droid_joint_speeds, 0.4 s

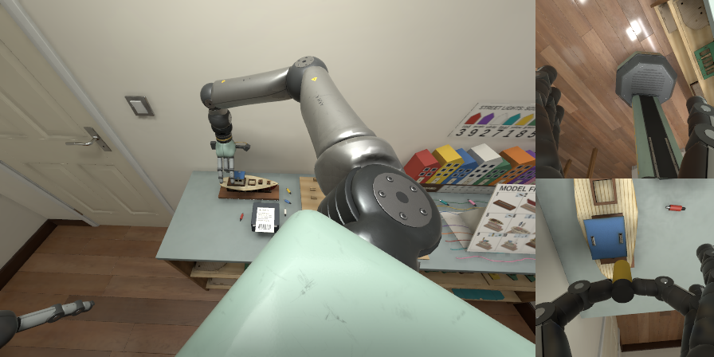R joints 103 49 -118 81 -73 13 -5, 575 -385 210, -3 3 -100, -59 80 4, 14, tips 0 -19 128, 23 77 145, 0 13 130, -23 77 145. L joints 125 45 -123 127 -71 15 -103, 432 223 303, 0 0 -100, 0 -100 0, 126, tips 0 76 145, 23 -74 147, 0 -74 147, -23 -74 147. Torso joints 841. Base. Head -51 49. Camera 105 -61 765, 41 -51 -75, -78 -63 0

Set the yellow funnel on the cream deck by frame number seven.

[-0.28, -0.31, -0.02, -0.51, 0.19, 0.07, -0.13, 1.00, 0.000, 0.000, 0.000, 0.000, 0.000, 0.000, 0.000, 0.000, 0.000, 0.000, 0.000, 0.000, 0.00, 0.00, 0.00, 0.01, 0.00, 0.00, 0.01, 0.00, 0.000, 0.000, 0.000, 0.000, 0.000, 0.000, 0.000, 0.000, 0.000, 0.000, 0.000, 0.000, 0.000, 0.000, 0.000, 0.000, 0.00, 0.00]
